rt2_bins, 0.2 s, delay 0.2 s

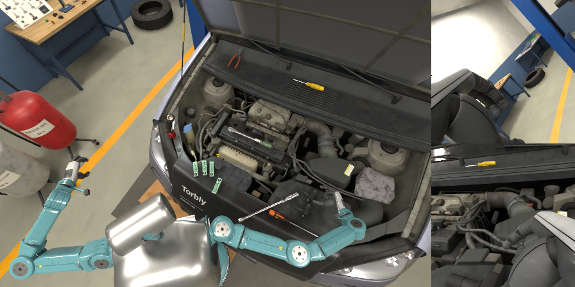R 179 -755 940, 54 50 -67, 68 -73 0, 50, tips 15 2 124, 15 91 126, 6 43 74. L 500 360 1119, 50 0 -87, -87 0 -50, 46, tips 15 -16 124, 21 -77 125, 4 -77 125. Base. Camera 4 -256 2006, 48 -3 -88, -19 -98 -7

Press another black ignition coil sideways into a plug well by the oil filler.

0 129 129 118 129 128 128 121 128 128 128 128 128 128 128 128 128 128 128 128 128 128 128 133 128 128 128 128 128 128 128 128 128 128 128 128
